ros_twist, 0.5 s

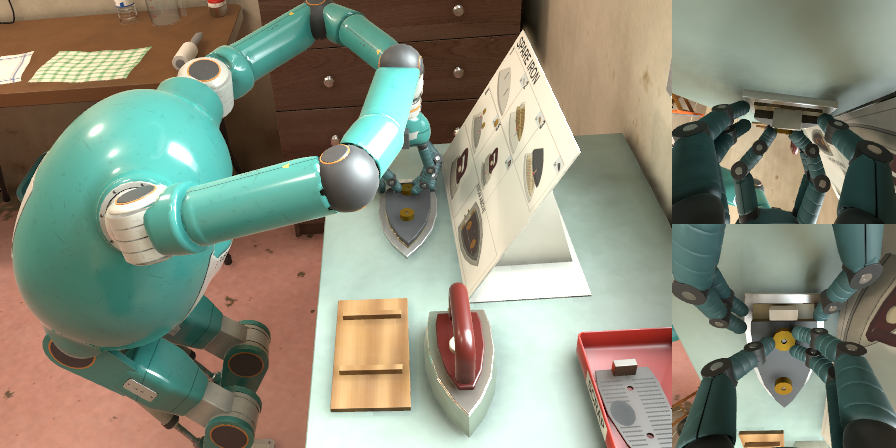R 493 19 44, 1 -1 -100, 100 2 1, 17, tips 0 -19 145, 12 17 146, -12 13 147. L 491 51 25, -4 -79 -61, 100 -1 -6, 75, tips 0 47 146, 12 -45 147, -12 -46 147. Base. Camera 495 -1163 830, -10 80 -59, 99 5 -9

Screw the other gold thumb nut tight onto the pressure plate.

right_twist: {linear: {x: 0.002, y: 0.003, z: 0.000}, angular: {x: 0.01, y: 0.00, z: -2.10}}
right_gripper: {position: 0.000}
right_thumb: {thumb_x: 0.000, thumb_y: 0.016, thumb_z: -0.009}
right_index: {index_x: 0.000, index_y: -0.010, index_z: -0.005}
right_middle: {middle_x: 0.000, middle_y: -0.012, middle_z: -0.006}
left_twist: {linear: {x: 0.000, y: 0.000, z: 0.000}, angular: {x: 0.00, y: 0.00, z: 0.00}}
left_gripper: {position: 0.073}
left_thumb: {thumb_x: 0.000, thumb_y: 0.002, thumb_z: 0.001}
left_index: {index_x: 0.000, index_y: 0.000, index_z: 0.000}
left_middle: {middle_x: 0.000, middle_y: 0.000, middle_z: 0.000}
cmd_vel: {linear: {x: 0.000, y: 0.000}, angular: {z: 0.000}}
